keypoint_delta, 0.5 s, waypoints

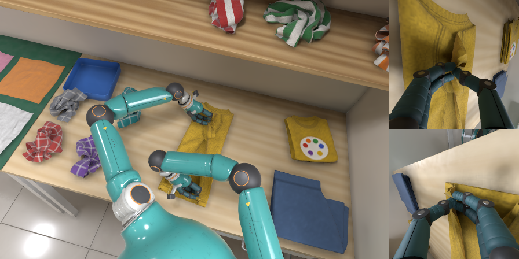R 64 1025 348, 58 78 -22, -75 62 23, 0, tips 0 -4 142, 12 5 145, -12 5 144. L 117 1010 687, 62 78 -4, 75 -61 -26, 0, tips 0 5 142, 12 -5 144, -12 -7 144. Base. Camera 1842, 5 84 53, 100 -6 0

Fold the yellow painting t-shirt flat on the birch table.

R496506500504497501504498501t500520487i500482491m500483491 L489517504504496498505497497t500479487i500515492m500518491 B500500500
